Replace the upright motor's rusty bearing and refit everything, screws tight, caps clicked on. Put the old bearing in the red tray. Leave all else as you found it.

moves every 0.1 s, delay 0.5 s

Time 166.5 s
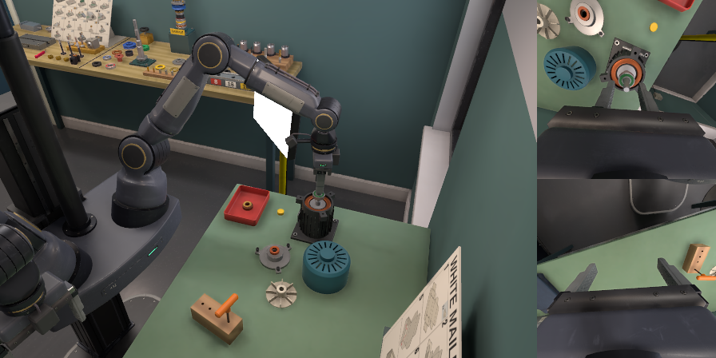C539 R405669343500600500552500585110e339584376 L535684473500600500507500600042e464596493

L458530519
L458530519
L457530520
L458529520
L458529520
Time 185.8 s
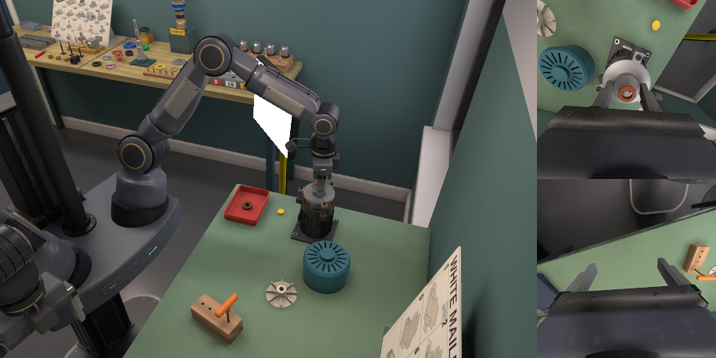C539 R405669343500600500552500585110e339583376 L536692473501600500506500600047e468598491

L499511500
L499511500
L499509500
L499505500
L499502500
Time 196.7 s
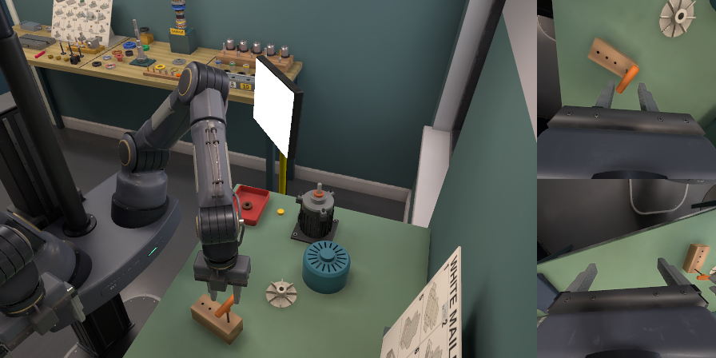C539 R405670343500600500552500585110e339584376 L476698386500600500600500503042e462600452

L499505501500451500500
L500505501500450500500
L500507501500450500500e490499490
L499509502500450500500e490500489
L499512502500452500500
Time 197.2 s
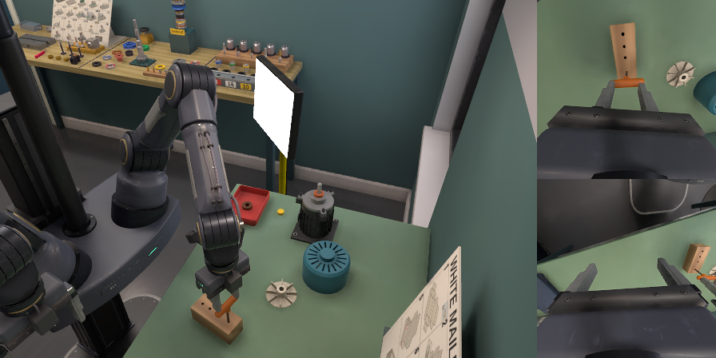C539 R405670343500600500552500585110e339584376 L476701386500600500559500581042e456598448

L499514502500451500500
L499518502500454500500
L500525502500467501500
L500533502500480501500
L501539503500491500500
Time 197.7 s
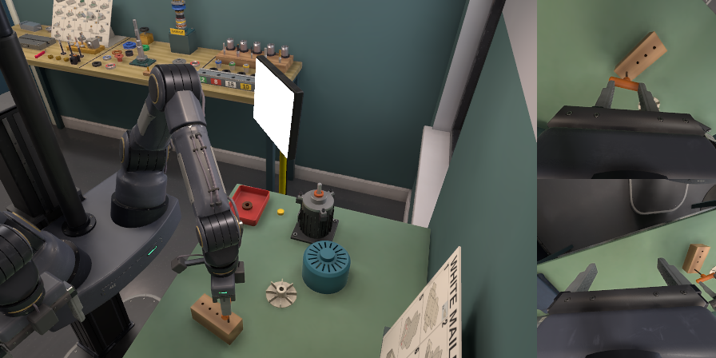C539 R405669343500600500552500585110e339583376 L476701386500600499481501598042e450596444

L502501500500503500500
hold
hold
hold
hold
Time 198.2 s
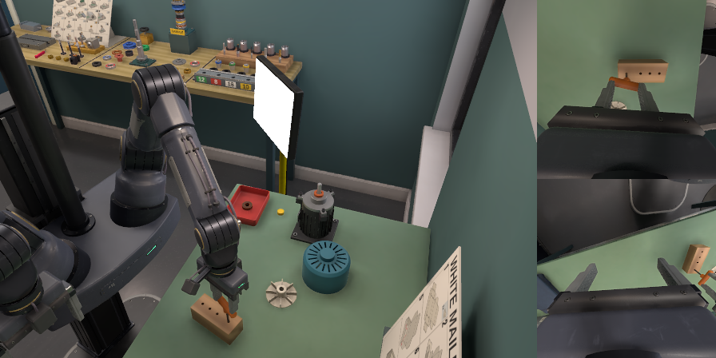C539 R404669344501600500552500585110e339583376 L475701385500600499422501563042e444596439

L500500501
L500499501
L500498501
L499493502
L499487502500500500500
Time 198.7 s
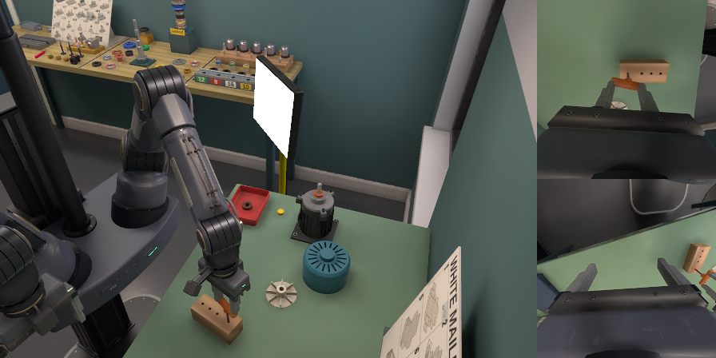C539 R405669343500600500552500585110e339584376 L476701385500600500425500566042e444596440

L499486502500498500500
L499489503500496500500
L499490503500496500500
L499492504
L499496503500499500500
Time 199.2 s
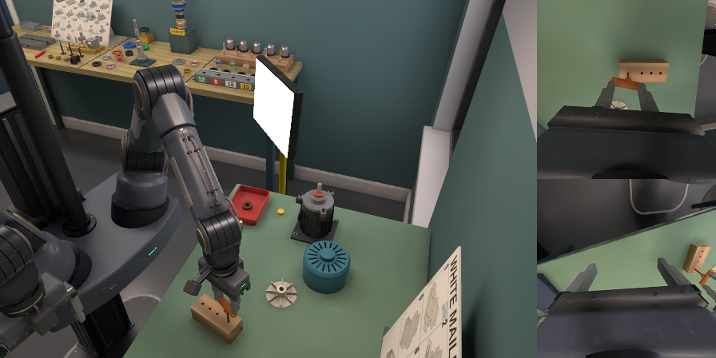C539 R405669343500600500552500585110e339584376 L476700385500600500425500566042e444595441

L499500502
L500502501
hold
hold
L499500501
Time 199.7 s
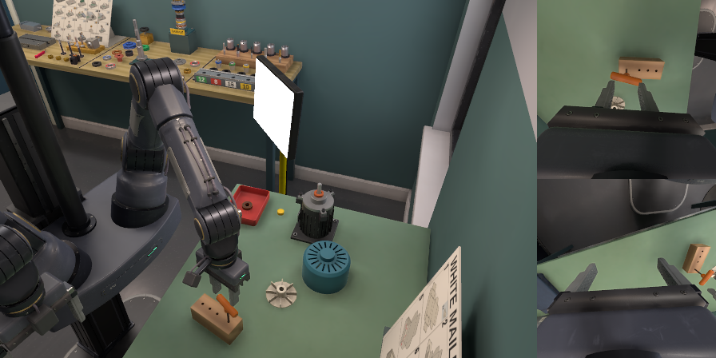C539 R405669343500600500552500585110e339583376 L476694386500600500422500562042e442593443

hold
hold
hold
hold
hold
L500500502
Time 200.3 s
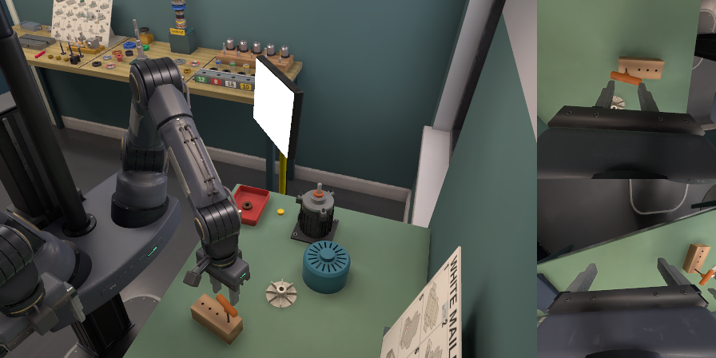C539 R405669343500600500552500585110e339583376 L476695386500600500421500562042e442593443

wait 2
L500499501500501500500
L500499501500507500500
L500499501500514500500
L500499501500526500500
L500500501500537500500
L499500501500543500500
L499499502500546500500
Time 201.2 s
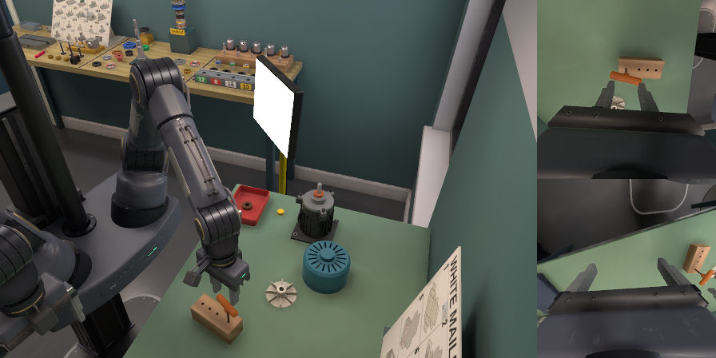C539 R405669343500600500552500585110e339583376 L476695386500600500424500565042e443593443

L500499502500547500500
L500499501500546500500
L500499501500545500500
L500499501500544500500
L500500501500539500500
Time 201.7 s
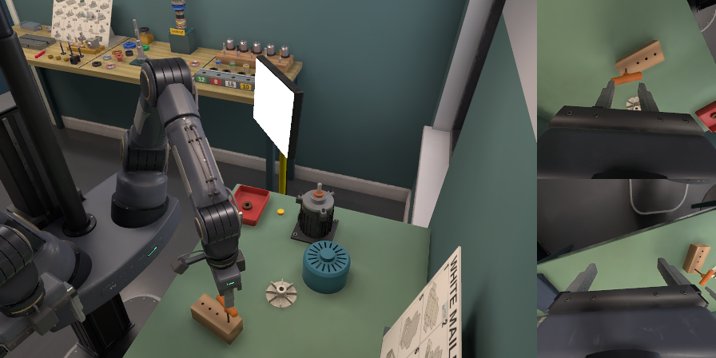C539 R405670343500600500552500585110e339583376 L476695386500600500480500598042e448594446

L499500501500532500500
L499500501500522500500
L500499501500513500500
L500499501500506500500
hold
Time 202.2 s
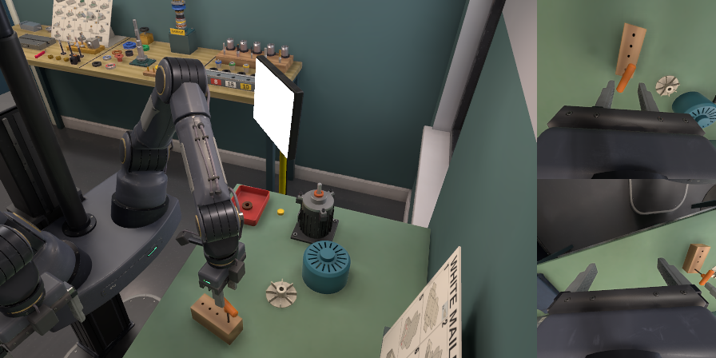C539 R405669343500600500552500585110e339583376 L476695386500600500558500581042e455596450

hold
L499505501500500500500
L499513501
L500523501
L500530501
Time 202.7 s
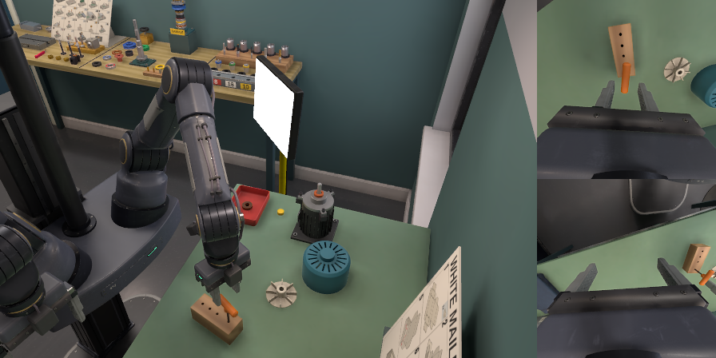C539 R405669343500600500552500585110e339583376 L476695386500600500575500566042e456596451

L500529501
L500523501
L499516501
L499510501
L500504501
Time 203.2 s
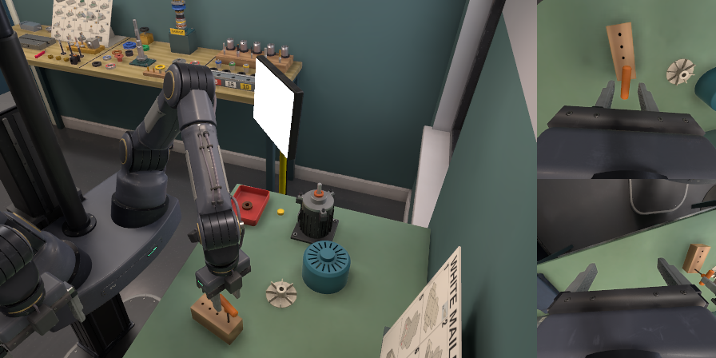C539 R405669343500600500552500585110e339583376 L476703386500600500575499566042e457598449

hold
hold
hold
L499499501499500500460
L499499501500500500460
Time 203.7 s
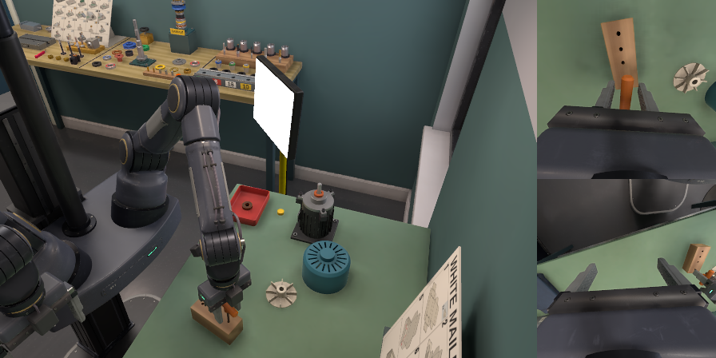C539 R405670343500600500552500585110e339583376 L476713386500600500575500566042e460603444

L500499501500500500460
L500499501
L500499501500500500468
hold
hold
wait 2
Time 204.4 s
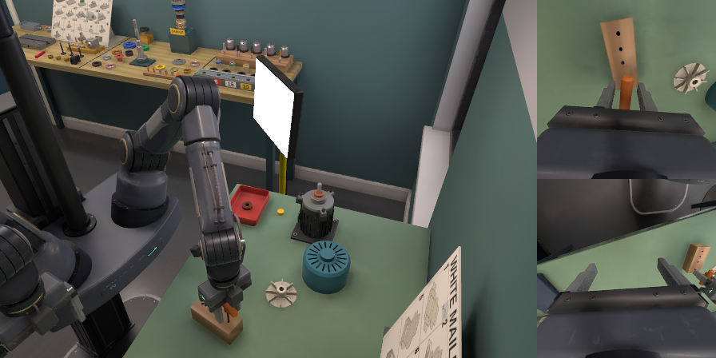C539 R405670343500600500552500585110e339583376 L476712386500600500575500566025e460603444

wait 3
L499494502
L499487502
L499478501
L500472501
L500466501
L500465502500498500500
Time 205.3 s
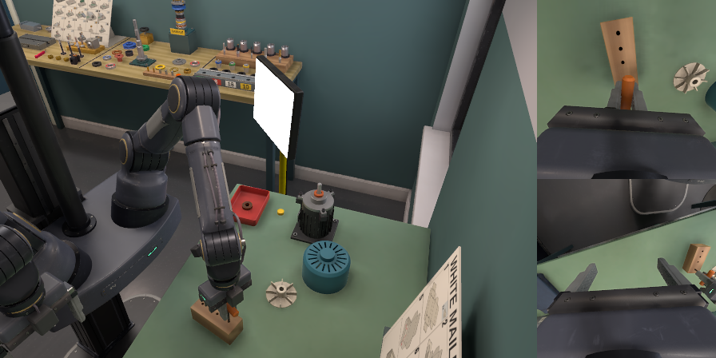C539 R405670343500600500552500585110e339583376 L476712386500600500575500566015e460602444

L504470507500491500500
L511477514500482500500
L520483524500469500500
L526486532500458500500
L528487536500453500500
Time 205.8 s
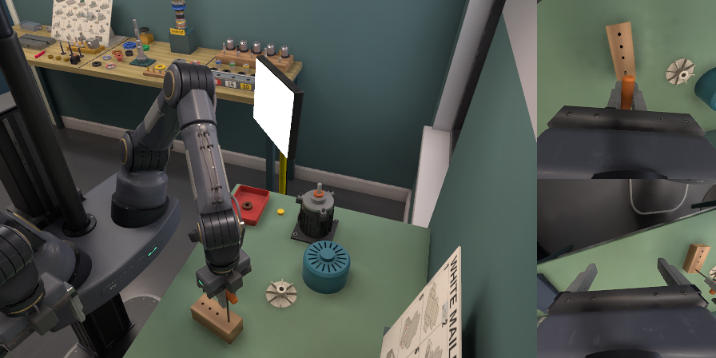C539 R405670343500600500552500585110e339583376 L476697387500600500575500566015e456597450

L529487536500452500500
L530486537500451500500
L529486536501452500500
L529486535501452500500e500496513
L529486535500452499500
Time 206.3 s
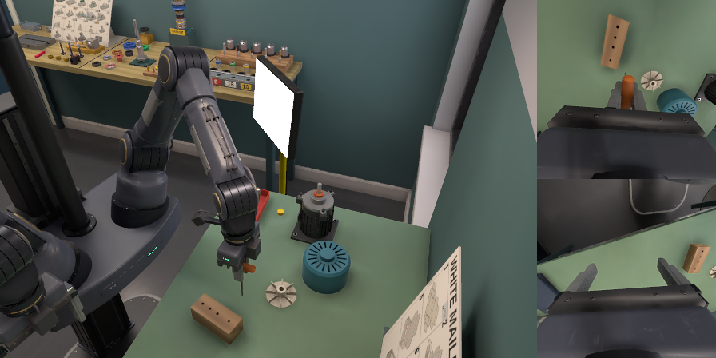C539 R405670343500600500552500585110e339583376 L486688397500600500532500595015e454592458

L529487536500452499500
R499500501 L528487535500452500500
L529486536500452500500
L530486536500451500500
L529486536500452500500
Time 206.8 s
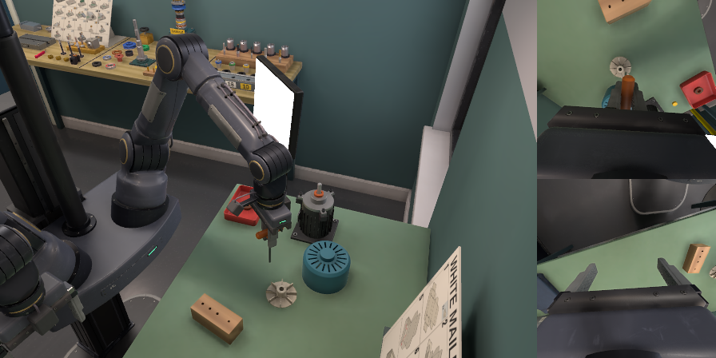C539 R405669343500600500552500585110e339583376 L504680419500600500437500577015e452588467

L529486536501452500500
L530486536501451499500
L529487536500451499500
L527490534500454500500
L524494530500459500500
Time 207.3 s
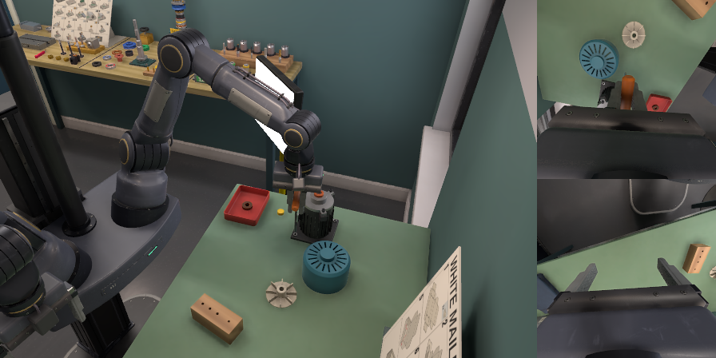C539 R405670343500600500552500585110e339583376 L519673437499600500400499499015e453589470

L518502523500469499500
L512509515500480499500
L505513508500490500500
L501512502
L499507500
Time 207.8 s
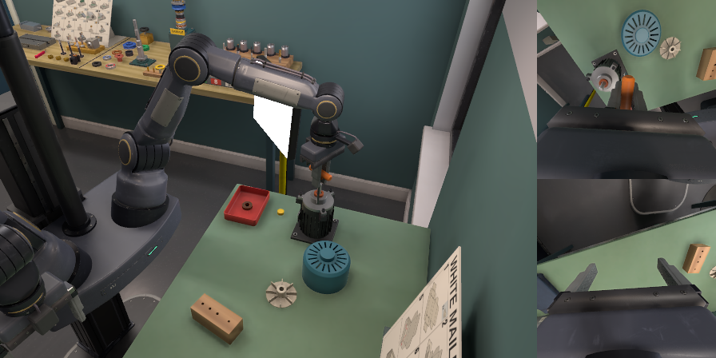C539 R405670343500600500552500585110e339583376 L535668455499600500436499423015e459593468

hold
hold
hold
hold
hold
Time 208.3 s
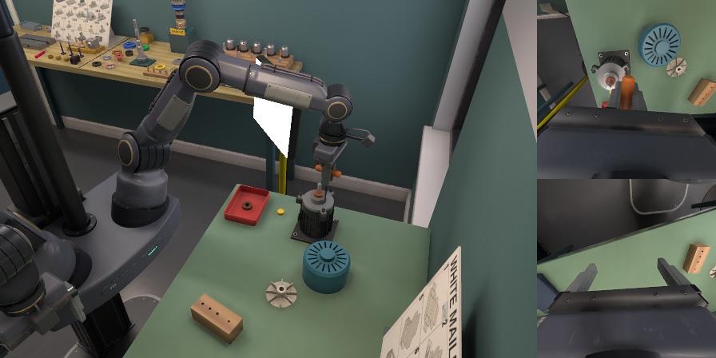C539 R405670343500600500552500585110e339583376 L538673459500600499452499412015e463595467

L498498500
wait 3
L499504500
L499508500501500499500
L499511500
L499511501
L499510501
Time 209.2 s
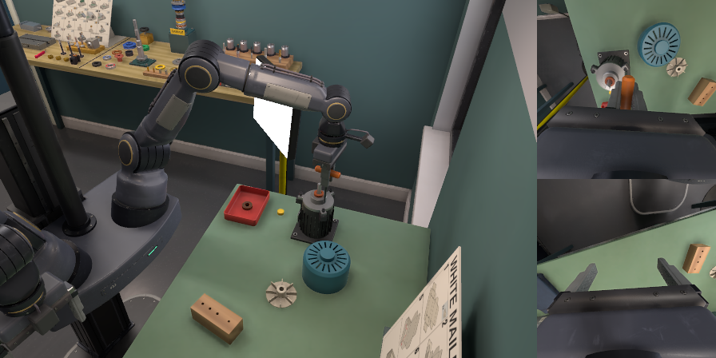C539 R405670343500600500552500585110e339583376 L538673459500600499451499413015e462595467

L499507501
L499505500
L499504500
L499503500
hold
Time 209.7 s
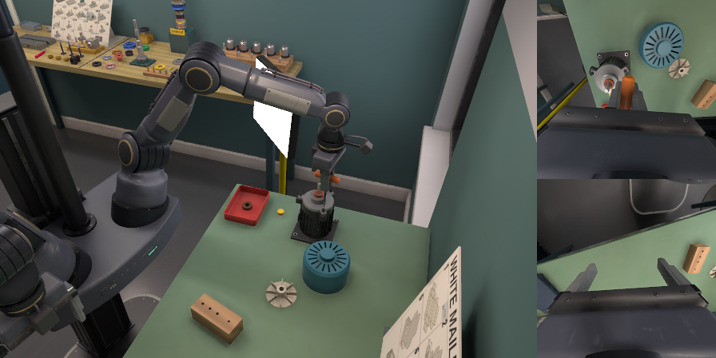C539 R405670343500600500552500585110e339583376 L538678459500600500451500413015e463596466

hold
L499503501499524500500
L499503501499549501500
L499503502499560500500
L499503502499561500500
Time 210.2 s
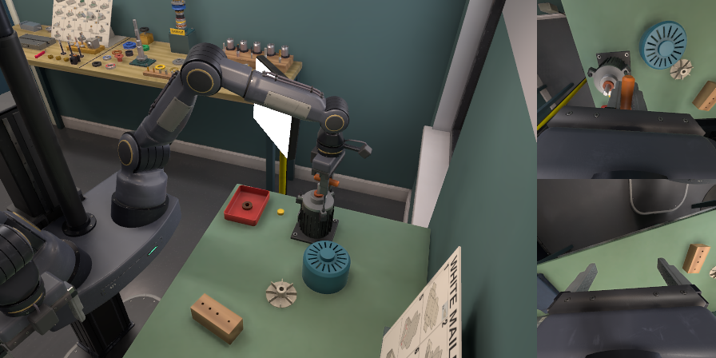C539 R405670343500600500552500585110e339583376 L538680459501600501451501413015e464596465

L499503501500561500500
L499503501500560500500
L499503502499560500500
L499503502499560500500
L500503502500559500500
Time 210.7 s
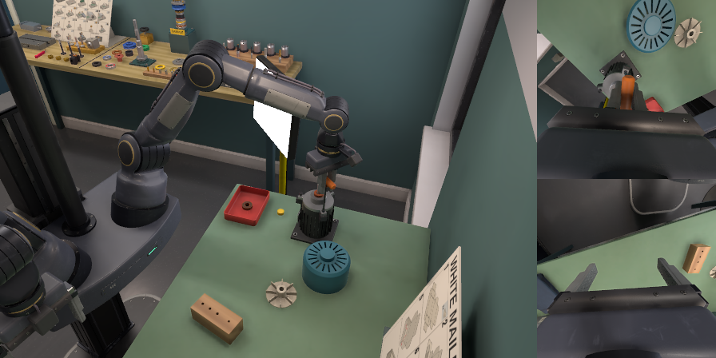C539 R405670343500600500552500585110e339583376 L538680460500600500404500473015e465596472

L500503501500560500500
L500503501500561500500
L500503501500560500500
L501503501500560500500
L501503501500561500500
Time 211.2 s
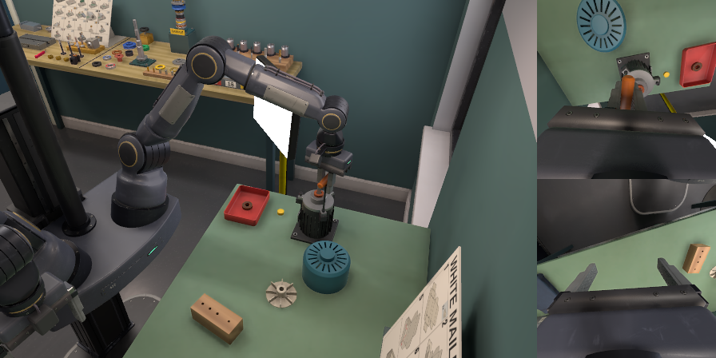C539 R405670343500600500552500585110e339583376 L538680460500600500432500573015e466596479

L501503501500562500500
L500503500500560500500
L500503500500559500500
L500503500500560500500
L500503500499560500500
